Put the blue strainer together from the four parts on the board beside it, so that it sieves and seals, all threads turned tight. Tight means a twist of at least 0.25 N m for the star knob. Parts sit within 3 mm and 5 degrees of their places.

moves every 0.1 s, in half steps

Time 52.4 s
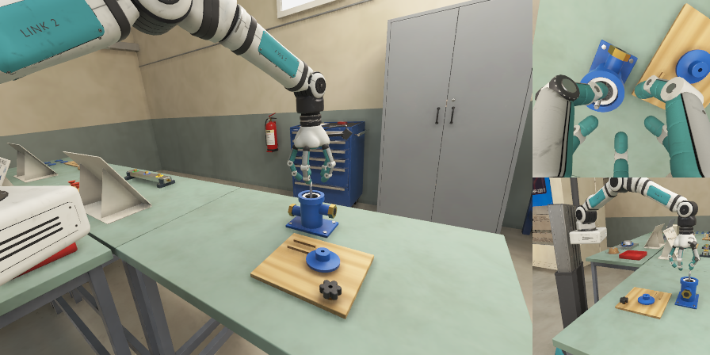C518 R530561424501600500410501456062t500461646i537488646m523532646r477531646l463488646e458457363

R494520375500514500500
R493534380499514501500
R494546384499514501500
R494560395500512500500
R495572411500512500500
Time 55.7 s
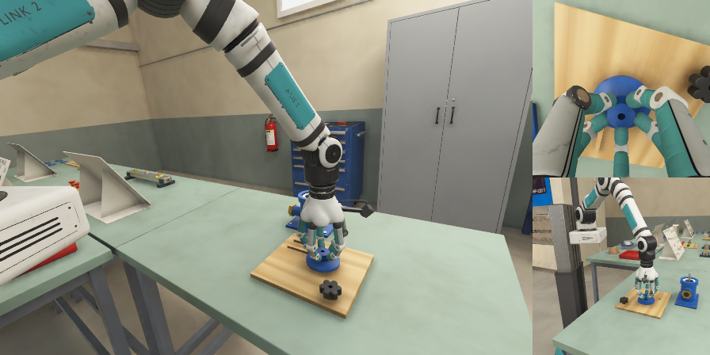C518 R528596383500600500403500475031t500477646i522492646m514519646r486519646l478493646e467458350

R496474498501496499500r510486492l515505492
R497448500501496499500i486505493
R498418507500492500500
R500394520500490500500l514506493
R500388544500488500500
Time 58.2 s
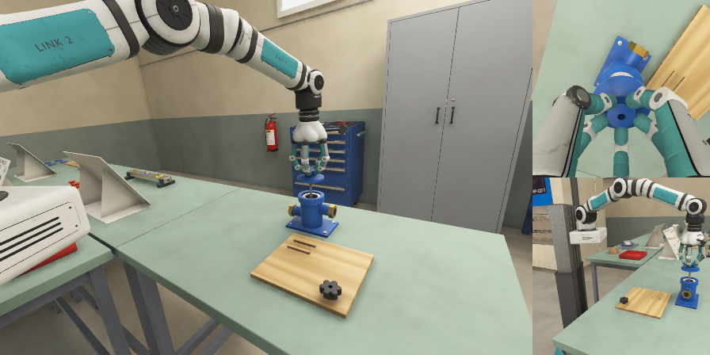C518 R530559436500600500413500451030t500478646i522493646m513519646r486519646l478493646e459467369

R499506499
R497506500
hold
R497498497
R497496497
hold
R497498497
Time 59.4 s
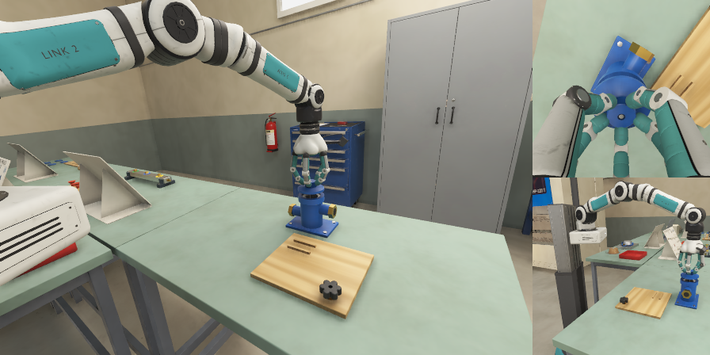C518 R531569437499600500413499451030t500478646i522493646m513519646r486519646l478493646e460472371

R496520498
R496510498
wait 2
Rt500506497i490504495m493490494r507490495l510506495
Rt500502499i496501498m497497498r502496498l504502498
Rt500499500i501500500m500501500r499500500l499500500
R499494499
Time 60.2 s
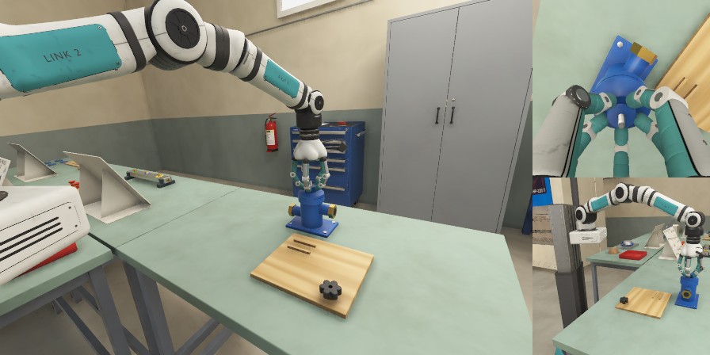C518 R530572437500600500413500451032t500477646i523492646m514520646r486520646l477493646e461474371

R497476497t500499500m500501500r500501500l499500500
R499456493500502500500i501500500m501500500r500501500
R496444470500512500500t500497500i503499500m502502500r499502500l498499500
R496448440500522500500t500493500i507498500m505505500r496505500l493498500
R494468409500534500500t500489500i510497500m506508500r494508500l490496500
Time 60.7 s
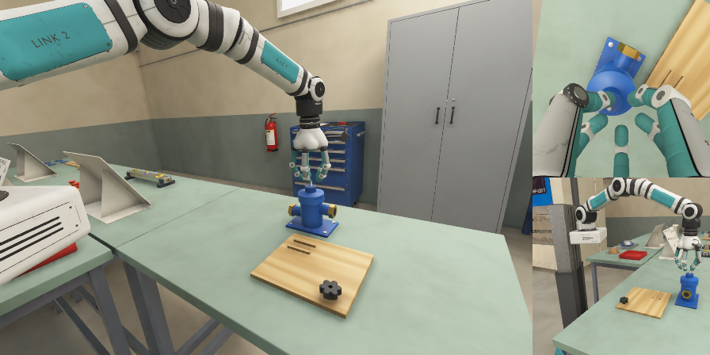C518 R530562430500600500409500459038t500473646i526492646m516522647r484522647l475492646e459463367

R493492388500542500500t500487500i512496500m507510500r493510500l488496500
R493510382500544500500t500490500i510497500m506509500r494509500l490496500
R494518384500542500500
R494524384500542500500
R494528384497542500500m501501500r499501500
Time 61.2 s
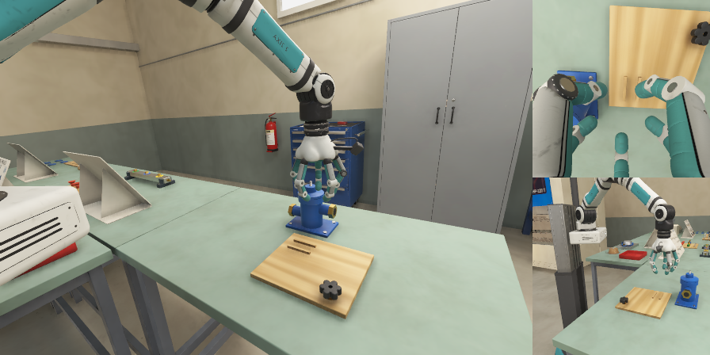C518 R529565399500600501400500498065t500460646i538488646m523533647r477533647l462487646e457446352

R493530385497542500500t500499500
R493532385500542500500t500499501
R493536388500542500500
R494542392500542500500
R494554404499542499500
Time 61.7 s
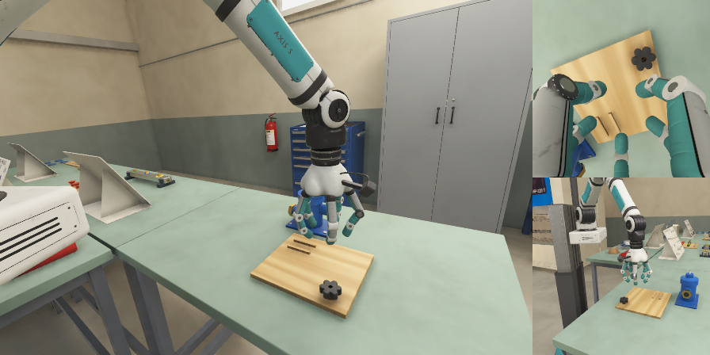C518 R528575368500600501408500538066t500459647i538488646m524533647r476533647l461487646e460442339

R495562419499540499500
R496554446500532500500
R495538469500522500500
R496518484499510499500
hold
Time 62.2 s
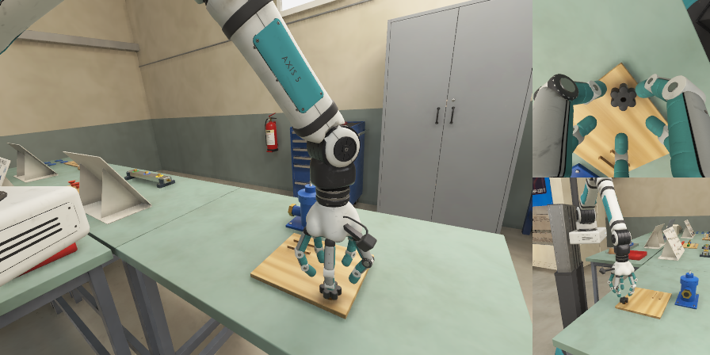C518 R527588355500600501421500561066t500459647i538488646m524533647r476533647l461487646e465446335

hold
hold
R496516501500502500500t500502500i499500500m499499500r501499500l501501500
R494532503t500506500i496501500m497496500r503496500l504502500
R494536503
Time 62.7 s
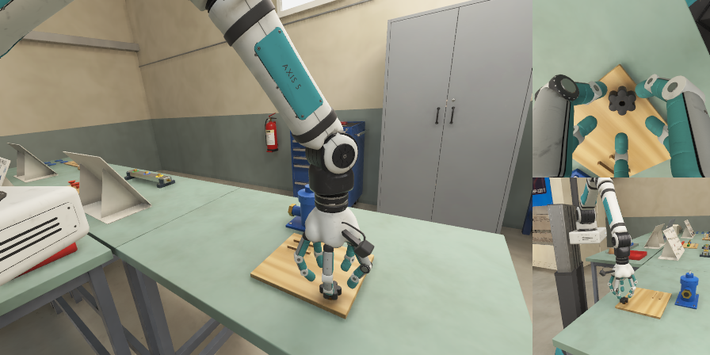C518 R527591355500600500421500561063t500461647i538488646m523532647r477532647l462488646e467448335

R496532501500500500500t500505500i496501500m497496500r503496500l504501500
R494530500t500501500i499500500m500499500r500499500l501500500
R496524498t500504499i496502499m497496499r503495499l505501499
R497512500t500501500i500500501m499499500r500499500l501500500
Rt500501500i499500500r501499500
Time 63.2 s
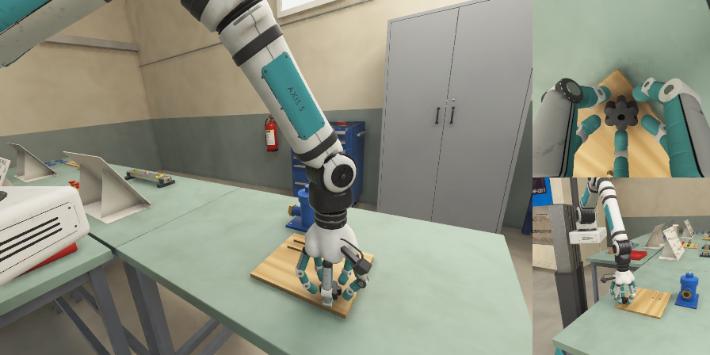C518 R526599355500600500421500561051t500467646i533489646m520527646r480527646l467489646e470453337

Ri499500501l500500501
hold
Rt500502500m500499500r501499500
Rt500505500i496501500m498496500r503496500l504501500
Rt500505500i495502500l505502500
Rt500505500i495502500m497496500r503496500l505502500
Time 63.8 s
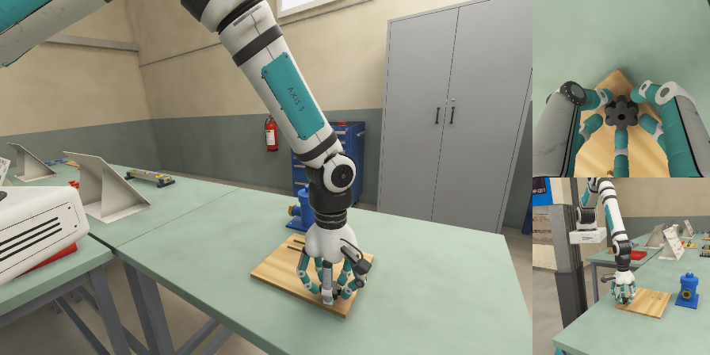C518 R526599355500600500421500561044t500471647i529490647m518525646r482524646l470490647e470453337

Rt500505500i495502500m497496500r503496500l505502500
Rt500505500i495502500m497496500r503496500l505502500
Rt500501500i495502500m499500500r500499500l506502500
Rt500502499i499500499m499499499r501499499l502500499
Rt500506498i493502497m495494497r504494497l507502497
Rt500510496i489504494m492489494r508489494l512504494
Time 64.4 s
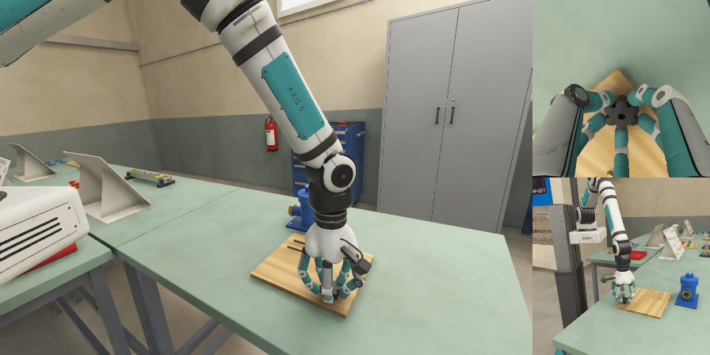C518 R526599355500600500421500561039t500474647i525492647m517523647r484523647l474492647e470453337

R499494499500498500500t500509496
R497478500500492500500m493490495
R497454503500486500500i491504496
R498428518500474500500r508489495
R499412537500464500500m492490495l512504494
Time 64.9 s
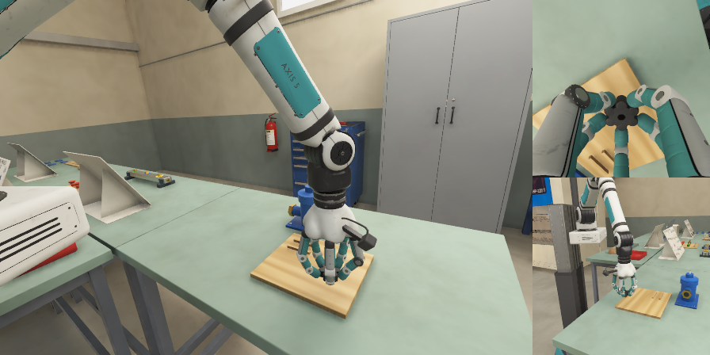C518 R526587358500600500412500548037t500475646i524492646m516522646r484522646l475492647e466447336

R501414562500460500500i490504495r508489494
R504426585500458500500t500509496i489505495m491489495r508488494l513504494
R505440601500460500500m491488494r509487493l514505493
R505448606500462500500t500510495i488506494m490488493
R502450606500462500500
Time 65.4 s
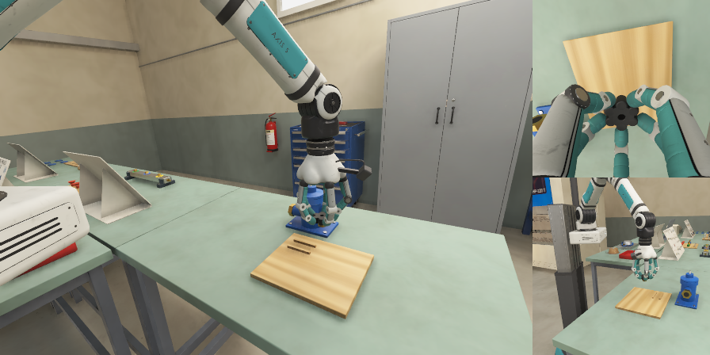C518 R528569384500600500401500512037t500475646i524492646m516522646r484522647l475492647e458442345

R503450605501460501500
R505452606501460501500
R505460609500462500500m490487493r510486492l515505492
R503470613501462499500i488506494
R503482613501460499500
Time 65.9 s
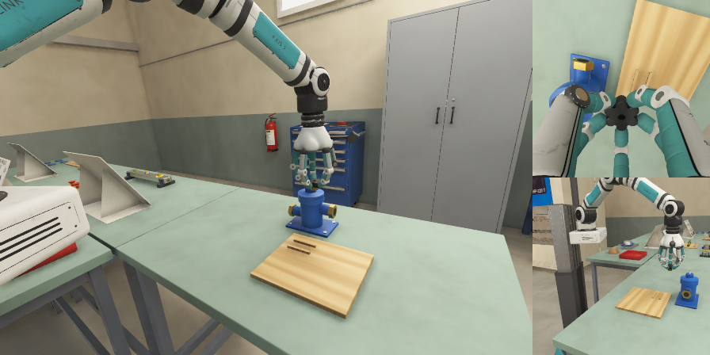C518 R529559415500600500403500474037t500476646i523492646m516522646r484522646l475492646e457450357

R505492609500462500500l515506493
R503498599501466501500
R501500576503476500500
R500500550501484499500
R499498523501492499500
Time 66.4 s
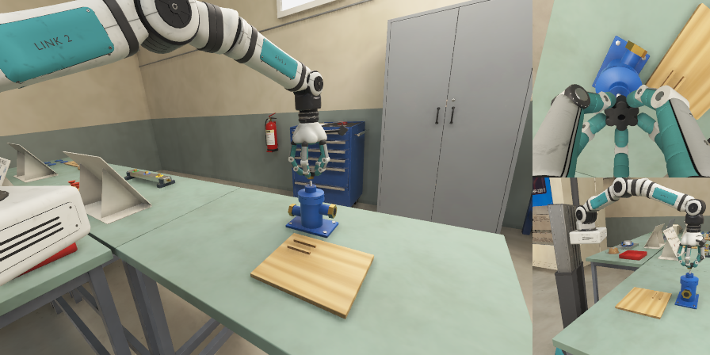C518 R530559436500600499413500451037t500476646i523492646m516522646r484522646l475492646e459466369

hold
hold
Ri489507494m489488492
hold
R499502499
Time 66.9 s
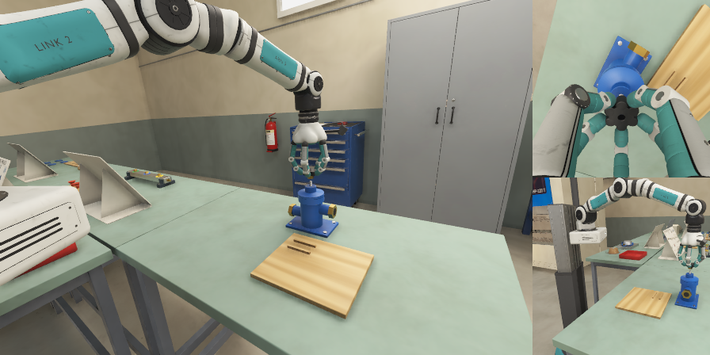C518 R530559436500600500413500451037t500476646i523492646m516522646r484522646l475492646e459467370

R499506499
R499506499
R499504499
R499504499
R497506500
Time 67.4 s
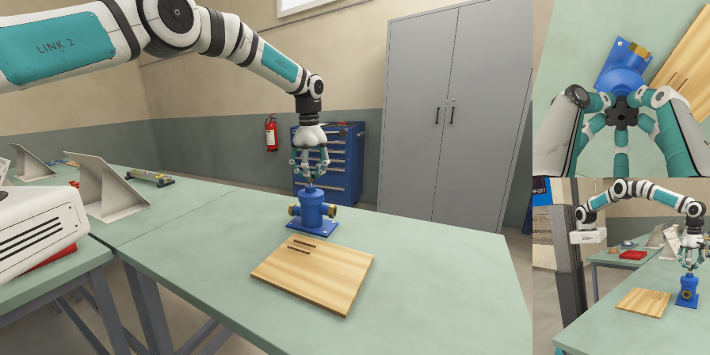C518 R531562437500600500413500451037t500476646i523492646m516522646r484522646l475492646e459468370

R496506498
R497508497
R499508499
R499510499
hold
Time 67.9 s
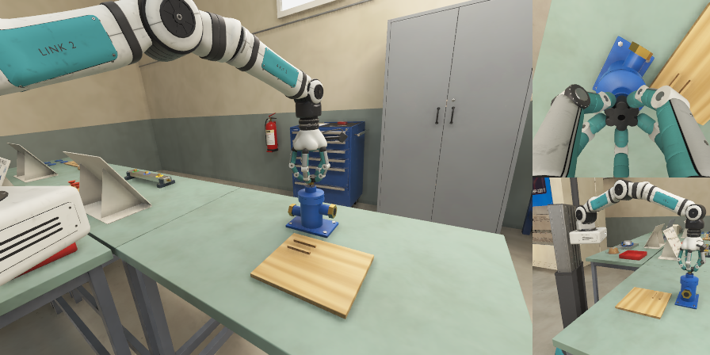C518 R530565437500600500413500451037t500476646i524493646m516522646r484522646l475492646e460470370

R497500497
hold
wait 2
R499498499500518500500
R499498499500542500500t500509496i490507495m489488493l515507492
R499498499500570500500
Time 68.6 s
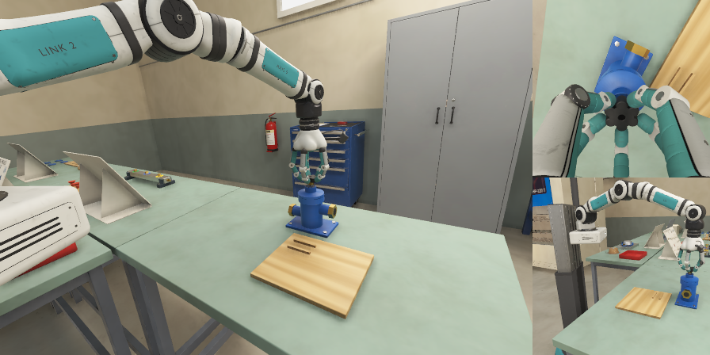C518 R531565437500600500406500465037t500476646i524492646m516522646r484522646l475492646e460470370

R499498499500592500500
R497498497500602500500
R497498497500604500500
R497498497500604500500
R497498497500602500500
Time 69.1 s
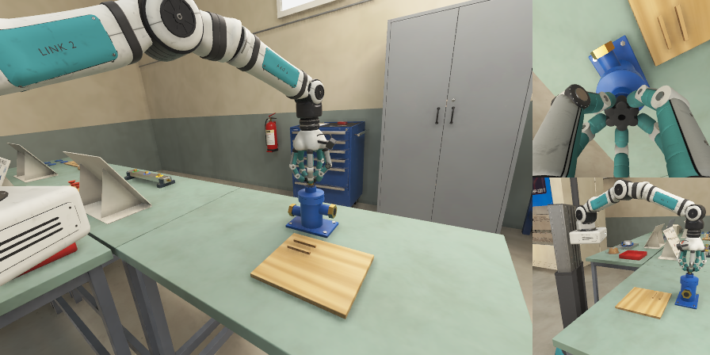C518 R531565437500600501417499555037t500476646i524492646m516522646r484522646l475493646e460470370

R497498497500602500500
R496498498500604500500
R497498500500604500500
R497498500500604500500
R497498500500604500500
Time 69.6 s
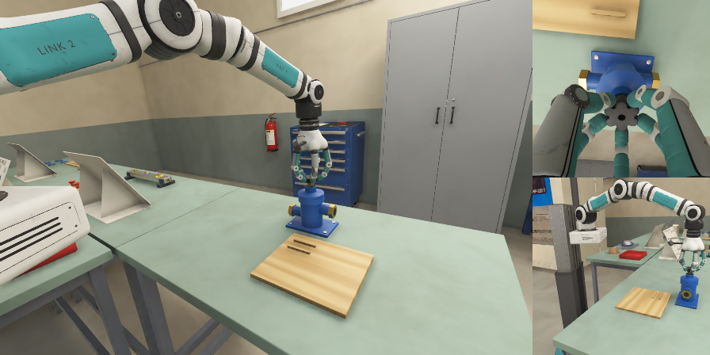C518 R531565436500600501500499600037t500476646i524492646m516522646r484522646l475493646e460469370

R497498500500604500500
R497498500500602500500i490508495r509485492
R497498500500602500500
R497498500500604500500
R499498499501604499500m488487492
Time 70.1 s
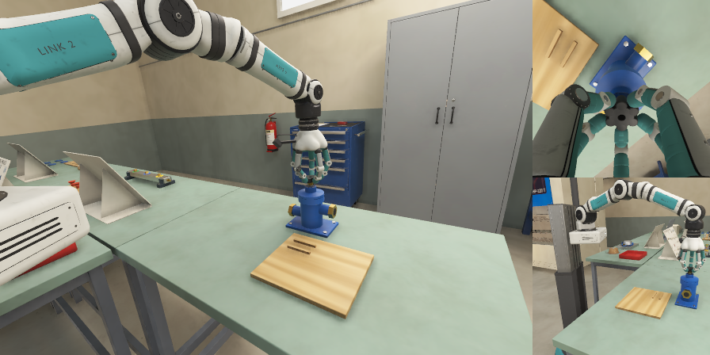C518 R530565436501600500584500555037t500476646i524492646m516522646r484522646l475492646e459469370

R499498499501604499500
R497498500501604501500
R497498500501602501500
R499498499500602500500
R499498499500604500500
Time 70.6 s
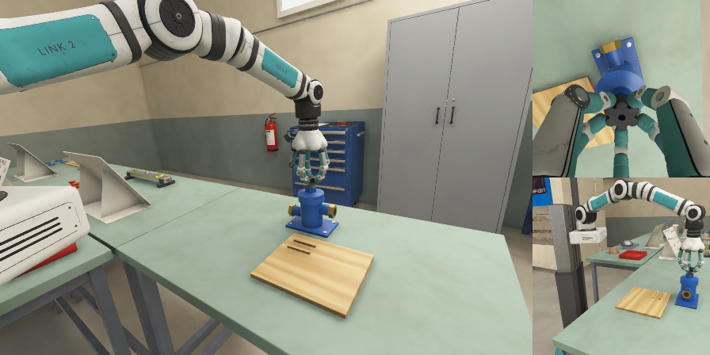C518 R530565436500600500592500461037t500476646i524493646m516522646r484522646l475492646e459470370

R499498499501604499500
R499498499501604499500
R499498499500604500500
R499500499500604500500
R499500499500604500500
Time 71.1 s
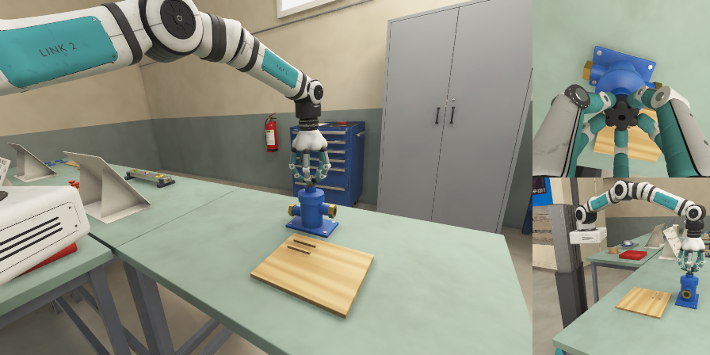C518 R530565437500600499517499401037t500476646i524493646m516522646r484522646l475492646e460470370

R499498499501602499500
R499498499501602499500
R499498499500584500500t499508497i491508495m489488493r511485492
R499498499500542500500
R497498497500512500500t499506498i493507497m490489494r509487493l513506494
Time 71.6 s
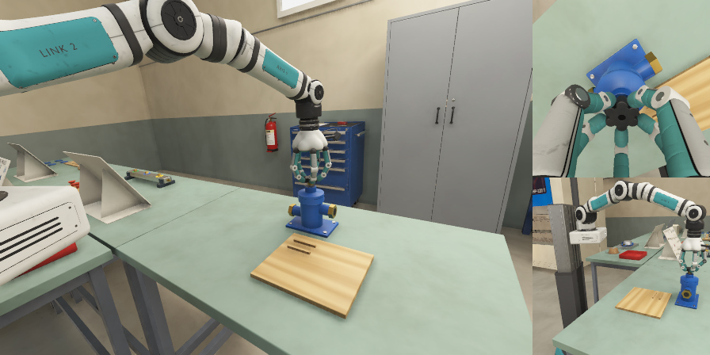C518 R530565437500600500444499417037t500476646i524493646m516523646r484522646l475493646e460470370

Rt499505498i495505497m492491495r508489494l511505495
Rt499505498m491490495
R499500499t500503499i497503498m495495497r504494497l506503497
R499500499500498500500t500501500i499500500m499499500r500499500l501500500
Rt500499500i501500500m500501500r499500500l499500500
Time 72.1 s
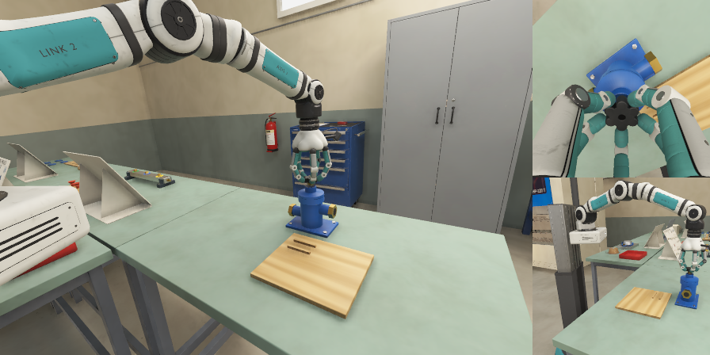C518 R530565437499600499443499418039t500475647i525492647m517523647r483523647l474492647e460471370

R497500497500498500500
R497500497500496500500t500499500i501500500m500501500r500500499l499500500
R497500497501494499500t500499500i501500500m501501500r500501500
R497500497501482499500t500495500i505499500m503504500r498504500l496499500
R499496499500464500500t500490499i507498500m505505499r496507500l493498499
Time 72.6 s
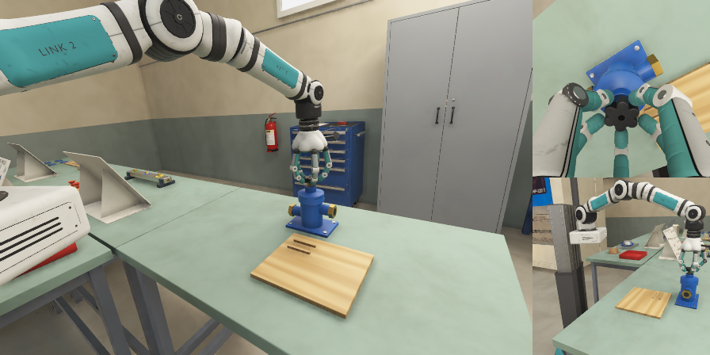C518 R530565437500600500453500412045t500471647i527492646m518526647r482526647l471491647e460470370

R499496499500442500500m503504500r496505500l493498499
R499496499500418500500t500496500i504498500m502502500r498502500l497499500
R497496497500402500500m500500501r500499500
R496498498500398500500m500499500
R497498500500398500500t500501500
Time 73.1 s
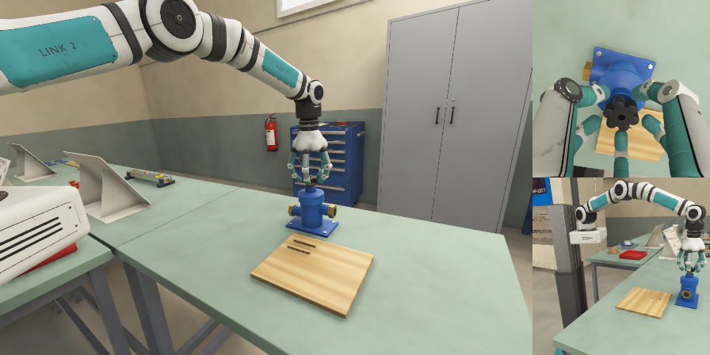C518 R530565437500600499534500406054t500465647i533489646m521528647r479528647l467490647e460470370

R499498499500398500500
R499498499501398499500
R497496497501398499500
R497496497500398500500
R499498499500398500500
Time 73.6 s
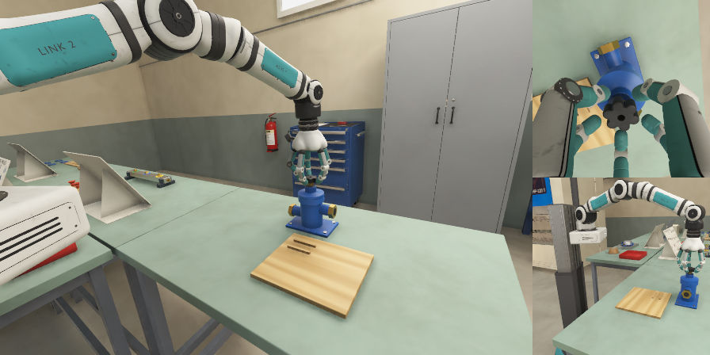C518 R530565437500600500597500476053t500465647i533489646m521528647r479528647l467490647e459469370

R499498499500398500500
R497498497500398500500
R497496497500398500500
R499496499500398500500
R499498499500398500500
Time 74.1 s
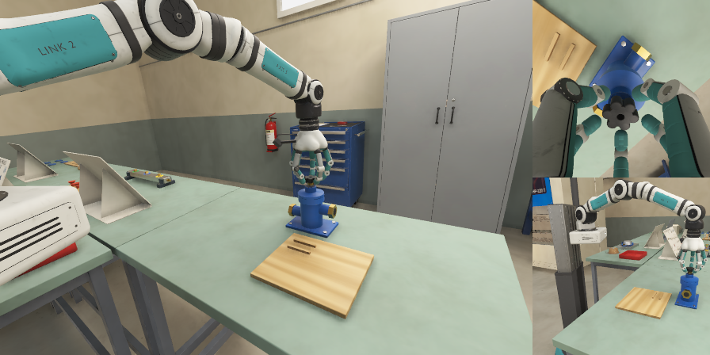C518 R531565437500600500574500567053t500465647i533489646m521528647r479528647l467490647e460470370

R497498497500398500500
R497498497501398499500
R499498499501398499500
R499498499499396499500
R499496499499396499500
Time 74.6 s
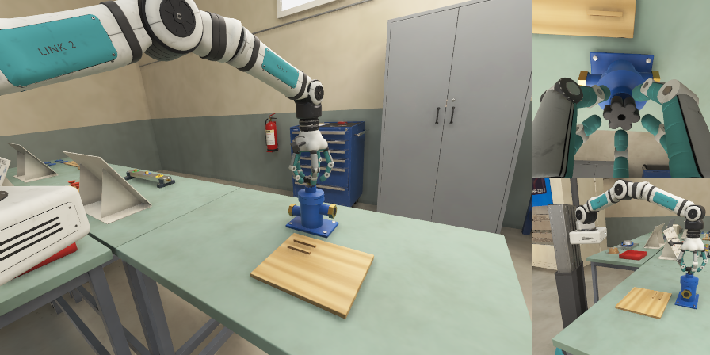C518 R531565437500600500485500599053t500465647i533489646m521528647r479528647l467490647e460470370

R496498498500398500500
R497498497500398500500
R497498497500398500500
R499496499500398500500
R499498499500398500500
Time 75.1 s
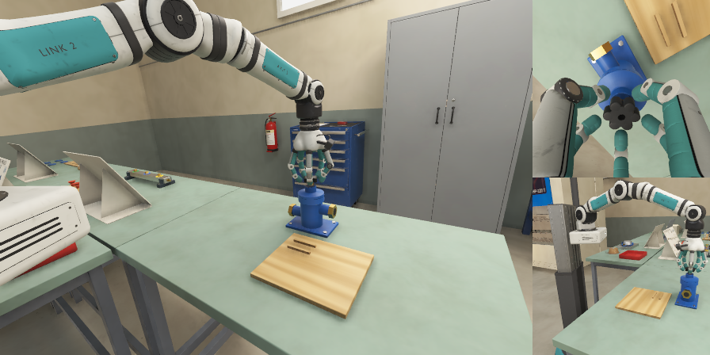C518 R531565437499600500410499543053t500465647i533489646m521528647r479528647l467490647e460470370

R497498497501398499500
R497498497501398499500
R497496497500398500500
R497498500500400500500
R497498500500434500500
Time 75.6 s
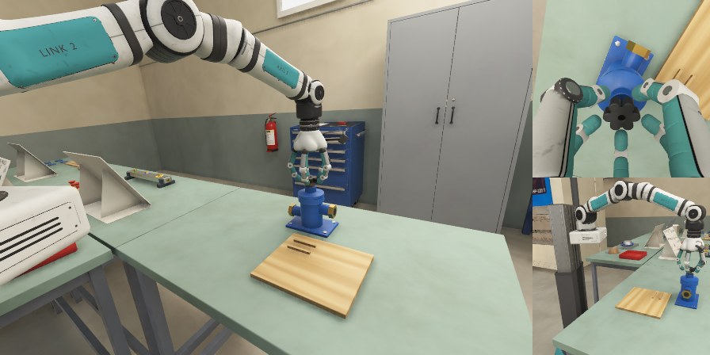C518 R530565437499600500412499452053t500465647i533489646m521528647r479528647l467490647e460470370

R497498497500474500500
hold
R499496499
hold
Rt500501500i499500500m499499500r501499500l501500500
Rt500505500i496501500m497497500r503497500l504501500
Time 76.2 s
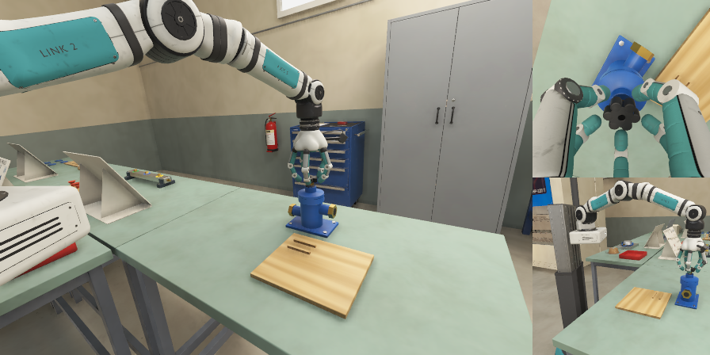C518 R531565437499600500415499448053t500466647i533489646m521528647r480528647l467490647e460471370

R497498497501502499500m497496500r503496500l505501500
Rt500505500i496502500m497496500r503496500l505501500
R499496499500502500500t500505500i495502500m497496500r503496500l505501500
R499498499500506500500t500505500m497496500r503496500l505502500
R497498497500510500500t500505500i495501500m499500500r503496500l505502500
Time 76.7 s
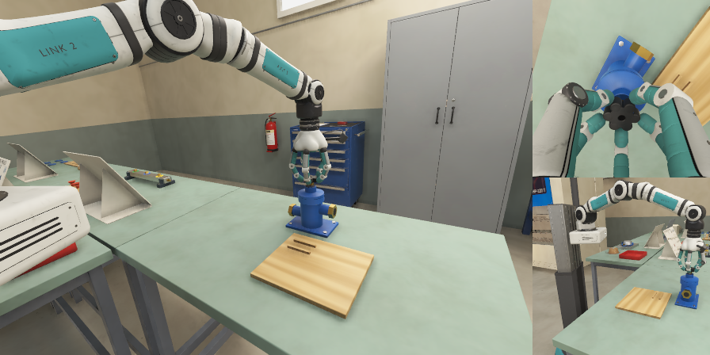C518 R531565437500600500413500450040t500473647i527491647m517523647r484523647l474491647e460470370

R496498498500524500500t500499500i501500500r503496500l505502500
R496498498500544500500t500502499i498501499m499498499r501499499l502500499
R497498497500568500500t500506497i493503497m495493497r503496497l506501497
R497498497500590500500t500510496i486505494m492489495r505492495l510502495
R497498497500600500500t500510496m493490495
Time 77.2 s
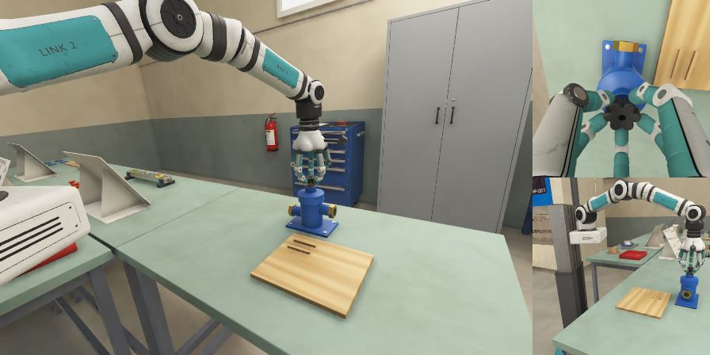C518 R531565437500600500400500500037t500473647i527491647m516523647r486520646l476492647e460470370

R497498497500602500500t500510496i486505494m493489495r506492496l512503495
R496498498500604500500t500512495i485505493m493487494r507491495l514503494
R496498498500604500500
R496496498501602501500t500511495
R497496500501602501500m494487494
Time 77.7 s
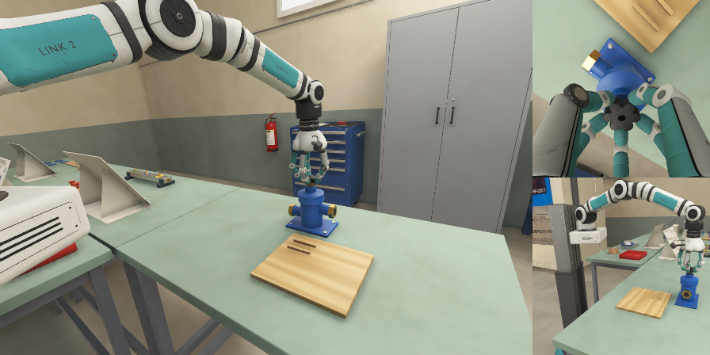C518 R531565436500600501444499583036t500474647i526491647m515522646r486519646l476493646e460469370

R497498500500602500500
R497498500500602500500
R497496500501604499500
R497496500501604499500
R497498500500602500500l513501494
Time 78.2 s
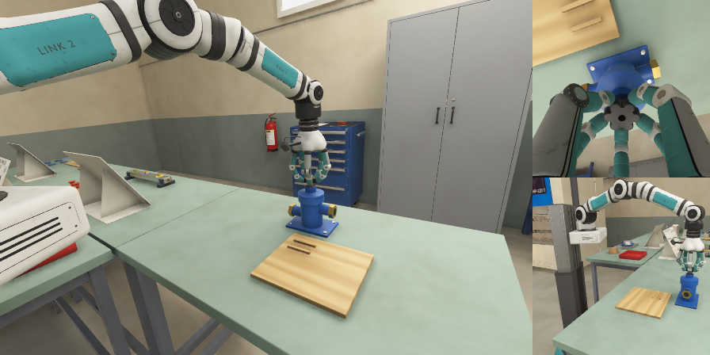C518 R531565436501600500538499592035t500474647i526491647m515522646r486519646l476493646e459469370

R497498500501602501500
R497496500501604499500
R497496500501604499500
R499498501501602499500
R499498501500602500500
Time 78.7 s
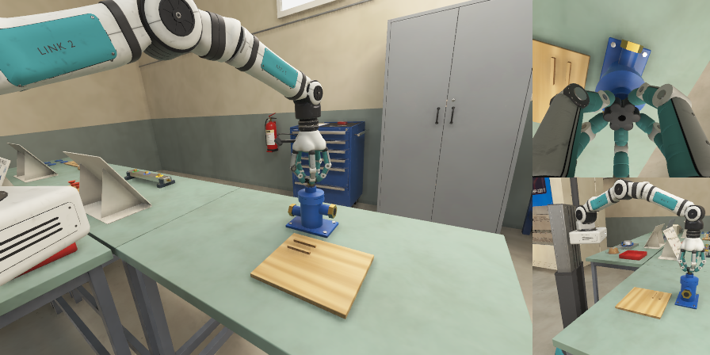C518 R530565436501600500598499520035t500474647i526491647m515522646r486519646l476493646e459469370

R500496500500602500500m495486494r506492496l514501494
R500498500501602499500
R499498499501604499500
R499498499501604499500
R500498500500602500500
